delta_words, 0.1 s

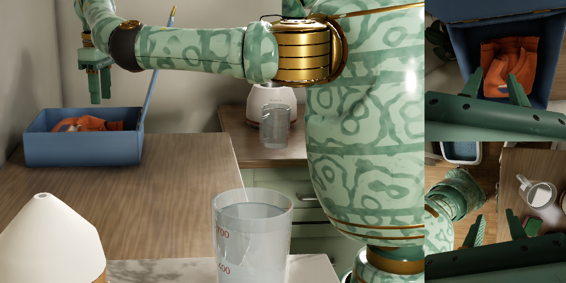R 196 311 1456, 0 100 0, -33 0 94, 40. L -265 333 1392, 0 100 0, -28 1 -96, 45. Base. Camera 460, 0 31 95, 100 0 0

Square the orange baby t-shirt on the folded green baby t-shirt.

R right 0 L left 1 down 10 near 4 tipaway 0 open 3 B500500500
